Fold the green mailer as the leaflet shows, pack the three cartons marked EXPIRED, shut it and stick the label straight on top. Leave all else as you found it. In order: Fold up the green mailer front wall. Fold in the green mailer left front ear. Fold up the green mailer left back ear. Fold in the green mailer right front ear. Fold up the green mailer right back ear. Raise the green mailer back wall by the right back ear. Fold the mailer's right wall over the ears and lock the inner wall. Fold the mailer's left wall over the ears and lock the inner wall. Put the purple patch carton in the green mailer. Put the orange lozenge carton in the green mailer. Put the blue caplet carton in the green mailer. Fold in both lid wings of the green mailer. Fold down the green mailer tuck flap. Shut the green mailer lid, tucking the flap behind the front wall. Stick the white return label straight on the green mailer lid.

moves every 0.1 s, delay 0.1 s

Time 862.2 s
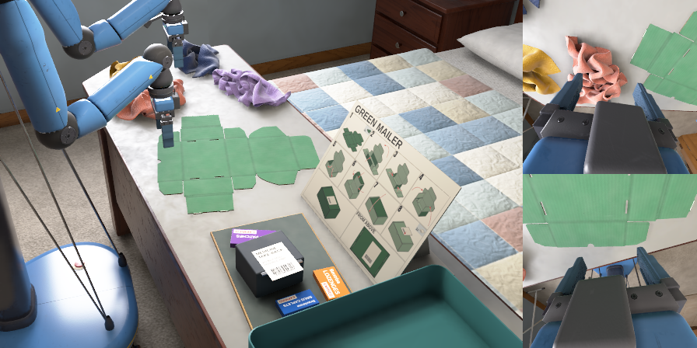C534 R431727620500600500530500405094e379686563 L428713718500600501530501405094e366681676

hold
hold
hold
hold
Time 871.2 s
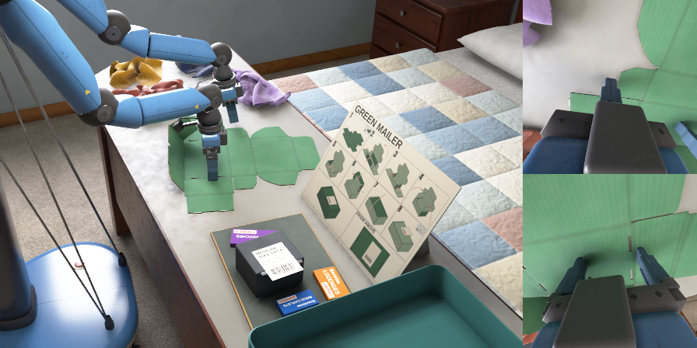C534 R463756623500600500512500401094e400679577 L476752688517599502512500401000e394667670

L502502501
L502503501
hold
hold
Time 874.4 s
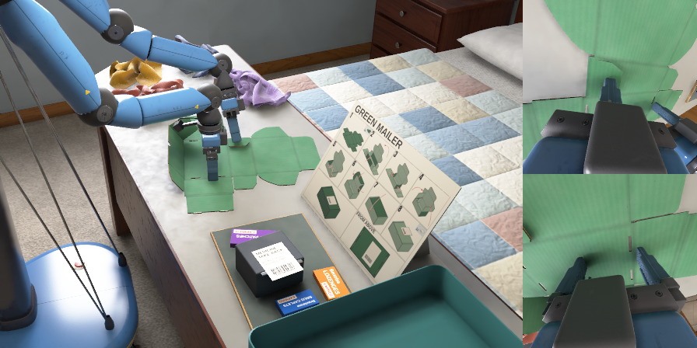C534 R463756623500600500512500401094e400679577 L479753658522590462510459409000e396666668

hold
L500500500500502500540
L493492499502510498540
L485484497504519496540
L479485493506530493540
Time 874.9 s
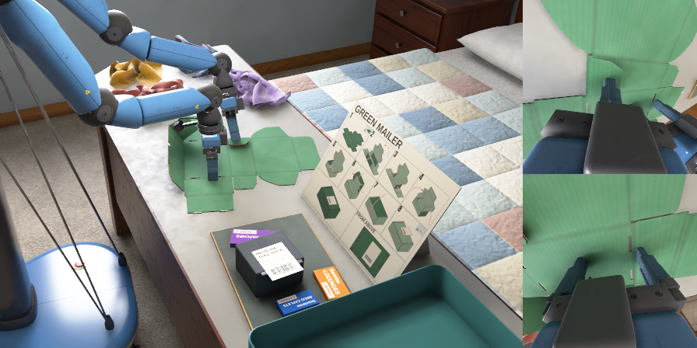C534 R463756623500600500512500401094e400679577 L478751658521590462504460408000e394668668

L476490490508540491540
L475497488509544490540
L476501487508545490540
L476506486508545490530
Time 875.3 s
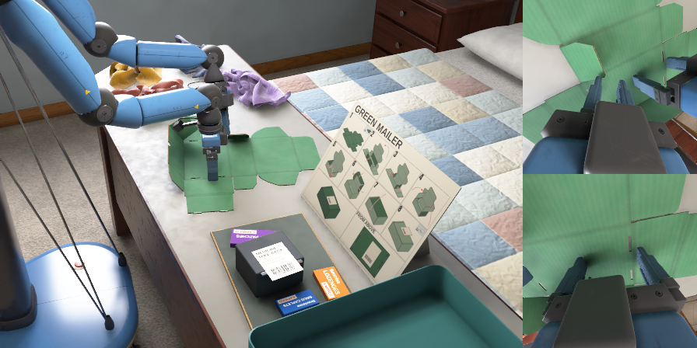C534 R463756623500600500512500401094e400679577 L467746654512592464450474417036e383675664

L478510485509544490500
L480515485509544490500
R497510499500499501460 L484518487508541491500
R499499498500499501460 L491518493505525495500
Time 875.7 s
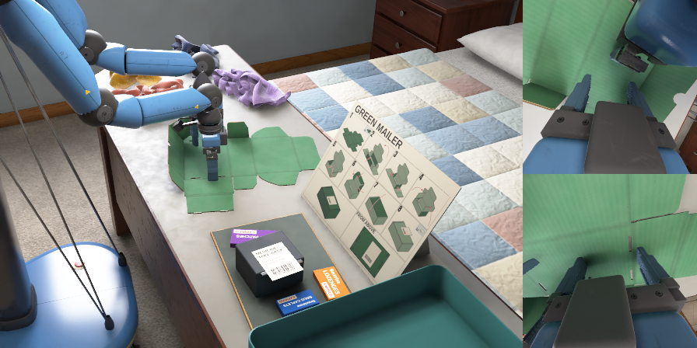C534 R463756623500600500512500401094e400679577 L457750647504596471406494467066e376679660

R500488492500500501460 L497517498
R501483473500501500500 L500513500
R498487451 L499514500
R494492441500500500460 L499514500500500500500
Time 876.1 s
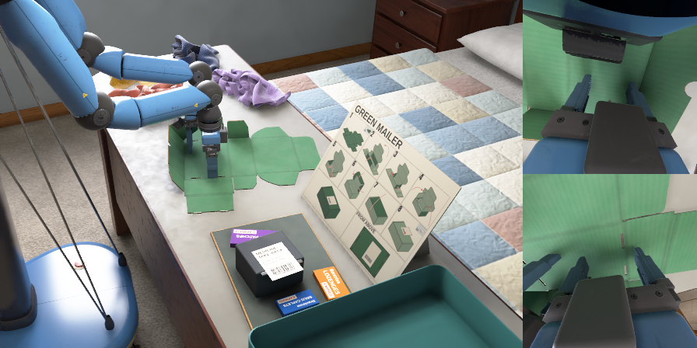C534 R462752618500600500512500401078e398681573 L455755646503597475401500489066e376679659

R490495441500500500460
R481498445501500498460
R470500451502500495460
R457502464505501489460
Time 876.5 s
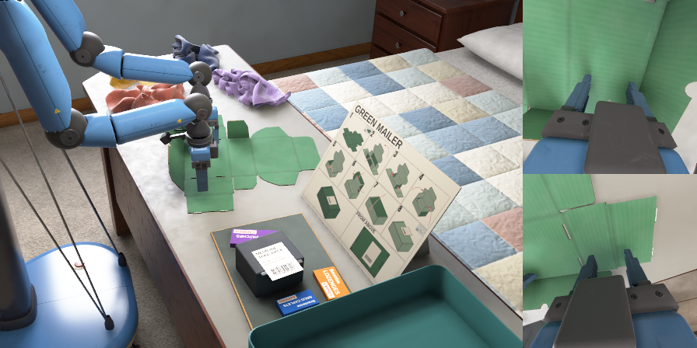C534 R457748592502600502512502401044e383686560 L455755646503597476401500489066e376679659

R450504479509501484470
R448506499510501482500
R454507518510501481500
R478506536511501481500 L499514499
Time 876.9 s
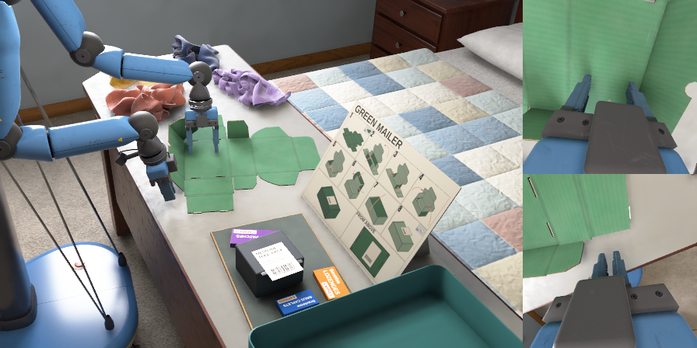C534 R435750583523596513512511401010e348683546 L455755646503597476401500489066e376679659

R500505546511501483500
R506503534507500490500
R504502513
hold
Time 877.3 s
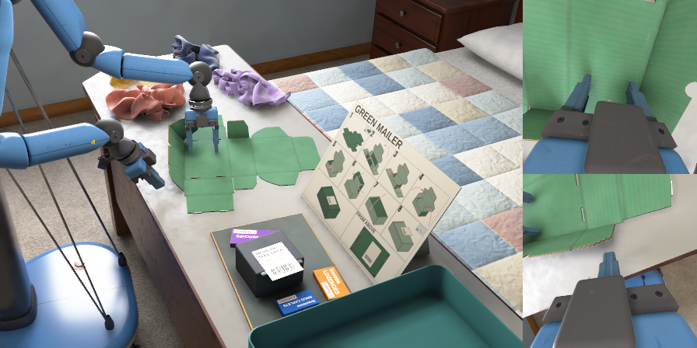C534 R429751598545585525515521403000e345680532 L455755646503597476401500489066e376679659

R502501501
R505501502
R519501503
R533500504502500501500
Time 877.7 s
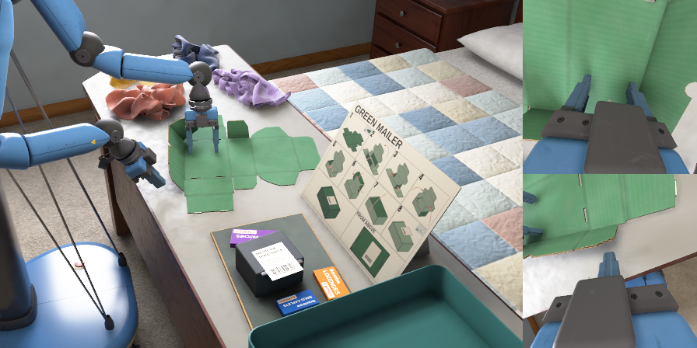C534 R430751598545585526515522403000e346680533 L455755646503597476401500489066e376679659

R538496505509500504500
R537491508515499509500
R534489520505496516500
R529491533490493523500
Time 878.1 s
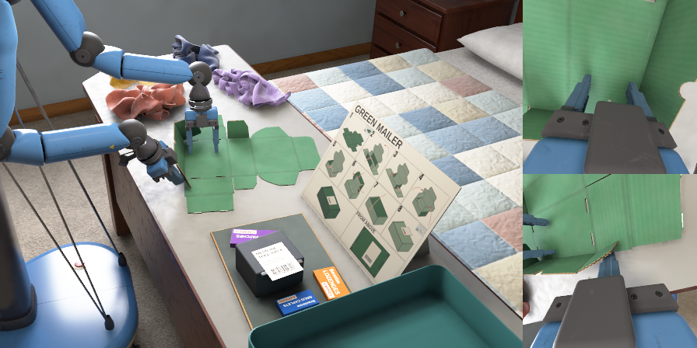C534 R444749601539584537513535407000e351684545 L455755646503597476401500489066e376679659

R516498537483493527500
R502505536482495526500
R490514532485498516500
R484520527490499505500
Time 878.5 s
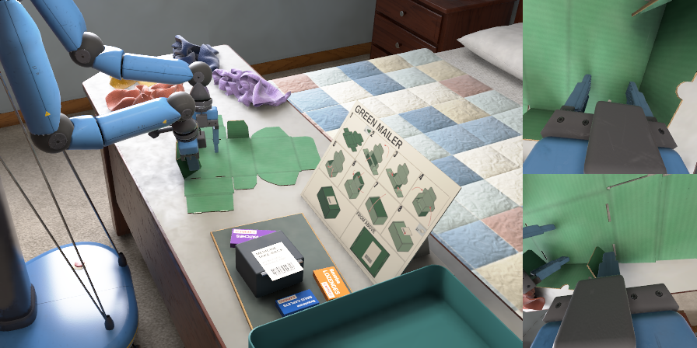C534 R451748615503598521512521403000e381686561 L455755646503597476401500489066e376679659

R488515515495500501500
R499504502500500499500
R512490482507501495500
R521479465513501491500
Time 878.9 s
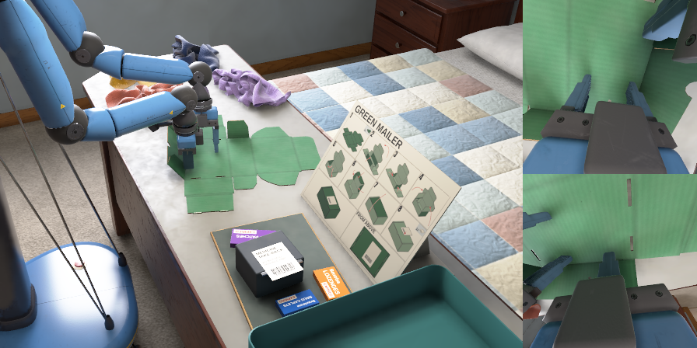C534 R446753622500599512512512401000e385685565 L455755646503597476401500489066e376679659

R514483459510501493500
R506494461503501497500
R517504471497500498500
R532510480493500498500
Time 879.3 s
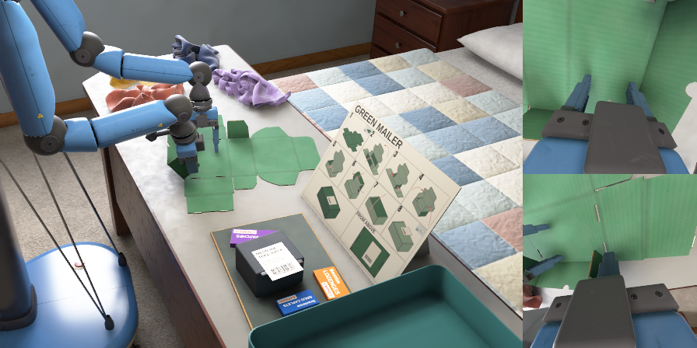C534 R451746605509596525512524404000e374687556 L455755646503597476401500489066e376679659

R540511485492501498500
R542510487492501498500
R543509490492500497500
R543507493492500497500
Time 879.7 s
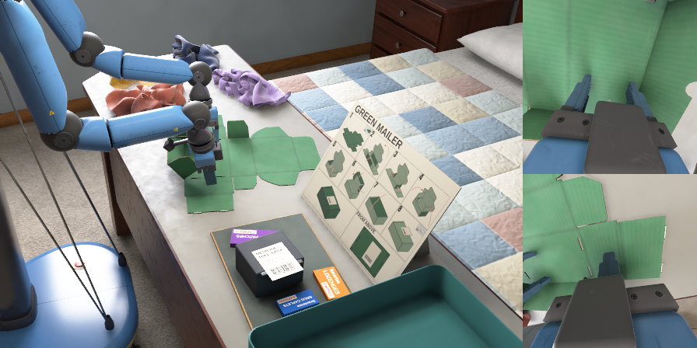C534 R466750597513598515512513402000e385686560 L455755646503597476401500489066e376679659

R544506497492501498500
R541504500492501498500
R526502501
hold
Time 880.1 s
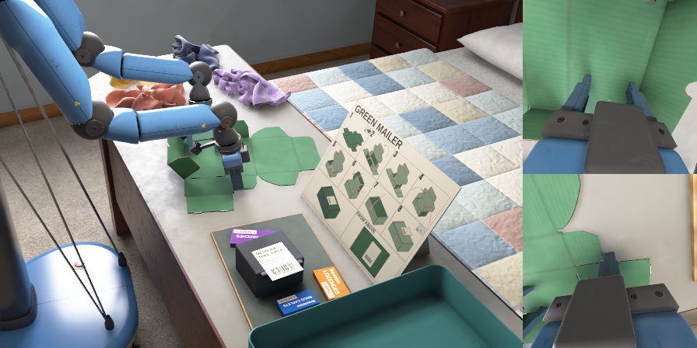C534 R485752595516599503512501401000e402681566 L455755646503597476401500489066e376679659

hold
hold
R502502501
hold
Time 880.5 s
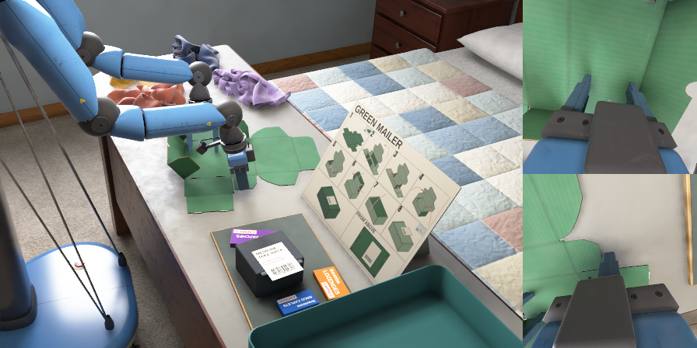C534 R486752595517599502512500401000e404680567 L455755646503597476401500489066e376679659

R502506502
R503514505499500500500
R503514508
R502507510
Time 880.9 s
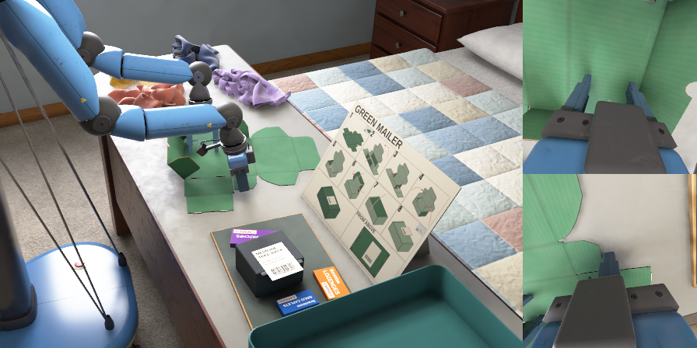C534 R487755596517599502512500401000e405680568 L455755646503597476401500489066e376679659

R501503508
R501502506501500500500
R501502506502500500500
R501501506504500500500 L499514498498500500500
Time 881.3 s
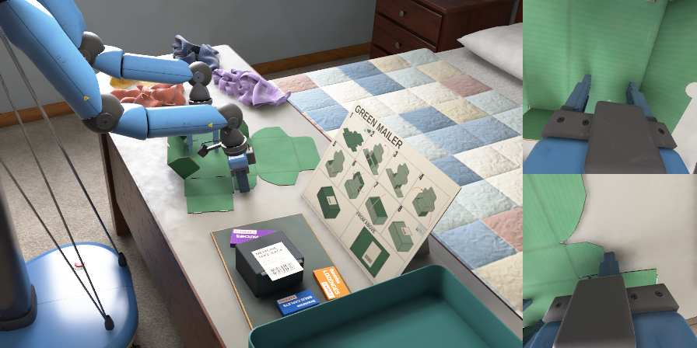C534 R487756598517598501511499401000e405679569 L455755646503597476401500489066e376679659

R501498506508500501500
R501492507513500502500
R501487509517499502500
R500485512519499502500
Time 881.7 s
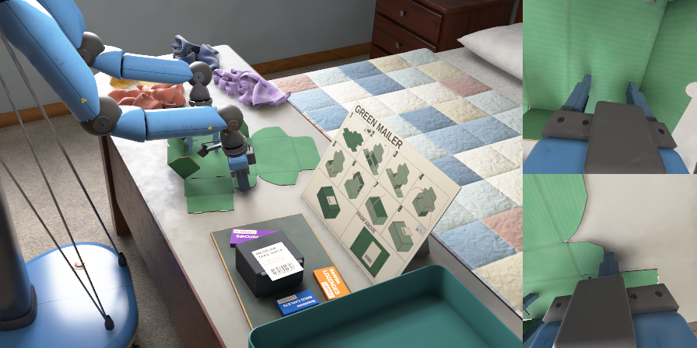C534 R487754598517598510511508401000e404680567 L455755646503597476401500489066e376679659

R500485516519500503500 L499514499
R499486519519500503500
R499490523514500502500
R499492524507500501500
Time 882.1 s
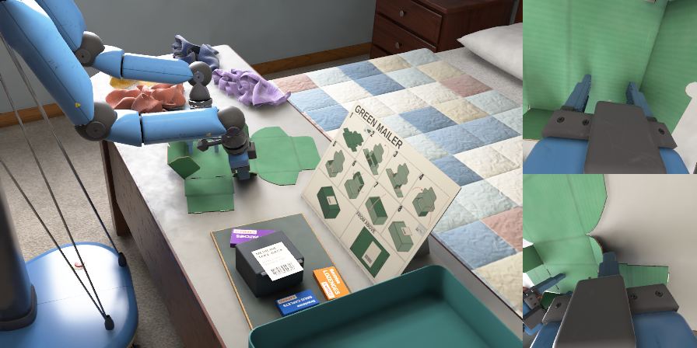C534 R486747603513592536511535407000e403681563 L455755646503597476401500488066e376679659

R499494525
R499499525
R499504524
R499509523
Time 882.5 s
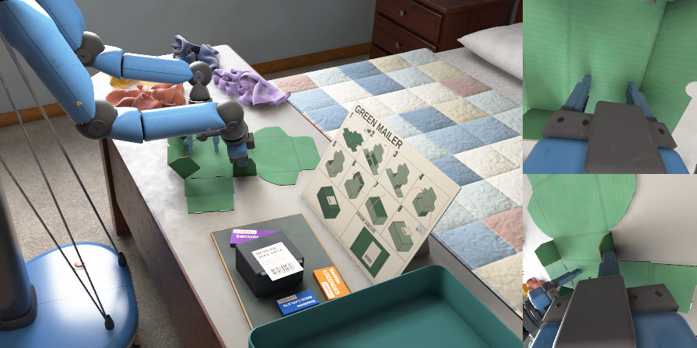C534 R485744614513590542511540409000e403681565 L455755646503597475401500488066e376679659

R500513520
R500517517
R500518514
R501518509
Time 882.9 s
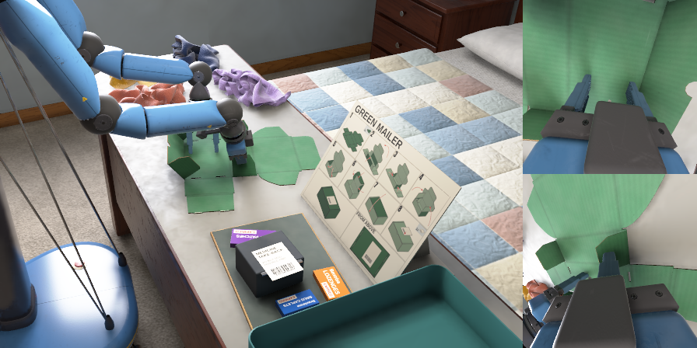C534 R484748623513590542511541409000e405679569 L455755646503597475401500488066e376679659

R501514505
hold
R502503501
hold
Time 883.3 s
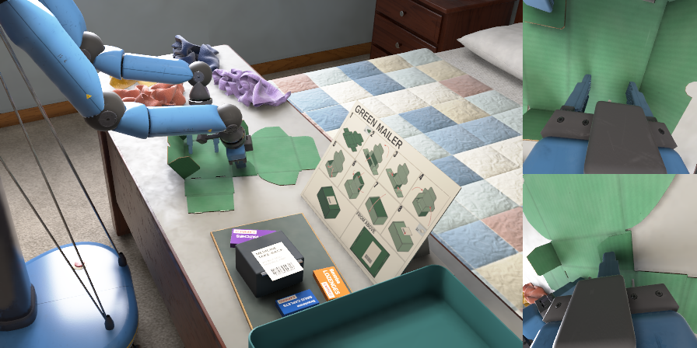C534 R484753625513590542511541409000e406678570 L455755646503597475401500488066e376679659

R502493500497500500540
R504476498491500500540
R506467492487500500540
R508467484486500500540
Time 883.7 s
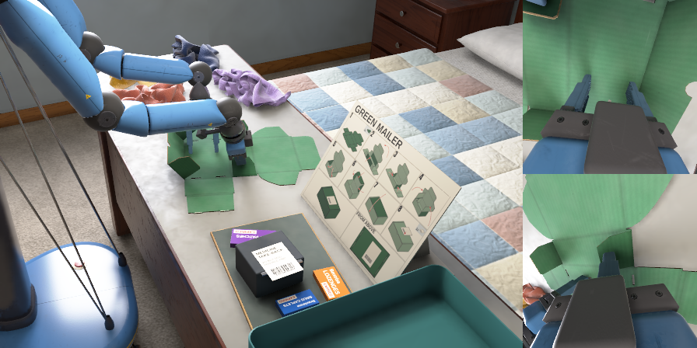C534 R484748625513592536511535407000e406679571 L455755646503597475401500488066e376679659

R511477479486500500540
R513492479486500500528
R512511484486500500500
R509529494486500500500
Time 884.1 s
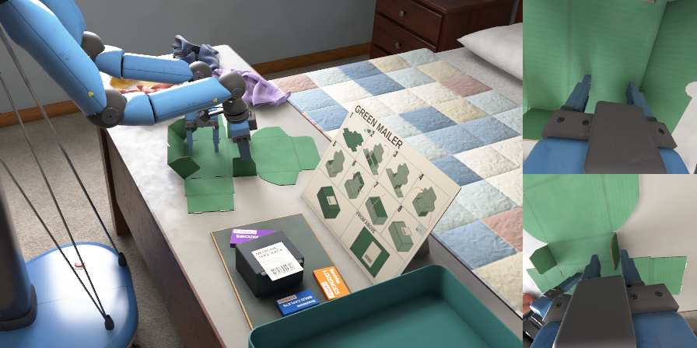C534 R487738616514598516511515402045e408677573 L455755646503597475401500488066e376679659

R506530501489500500500
R504515502
hold
R501502500
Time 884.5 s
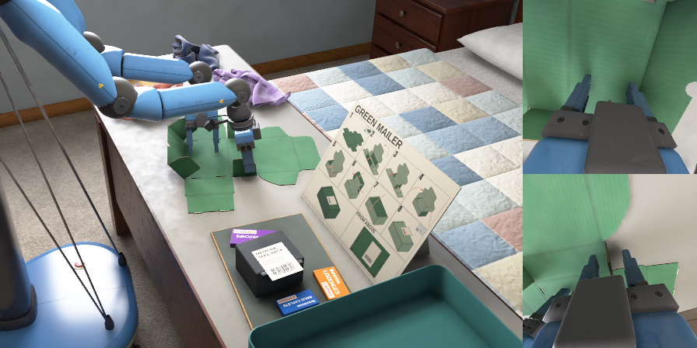C534 R490747615514599502511500401046e413674577 L455755646503597475401500488066e376679659

hold
hold
hold
R503503502
R504504502
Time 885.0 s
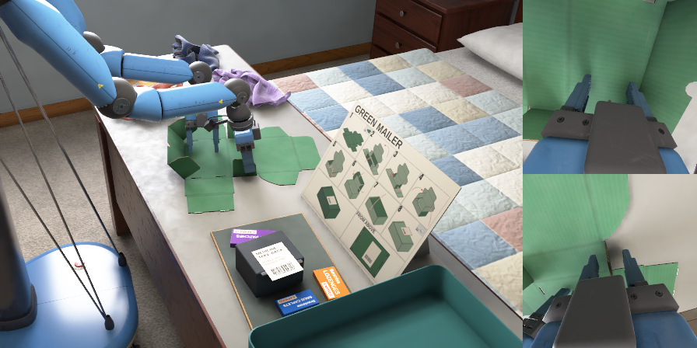C534 R489747615514599502511500401046e412674577 L455755646503597475401500488066e376679659

hold
hold
hold
R502502503499499500460
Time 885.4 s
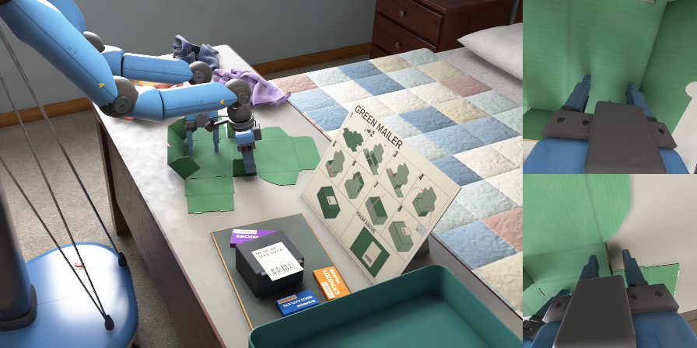C534 R490747615514599502511500401046e413673577 L455755646503597475401500488066e376679659

R501502505499499500460
R501501504500500501460
hold
R503502500500500500470
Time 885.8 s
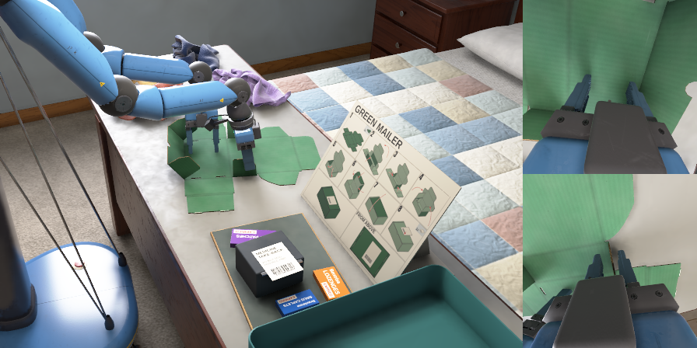C534 R490747616514599501512500401023e413673578 L455755646503597475401500488066e376679659

R503502500500500500500
hold
R502502501500500500500
R499499500500500496500
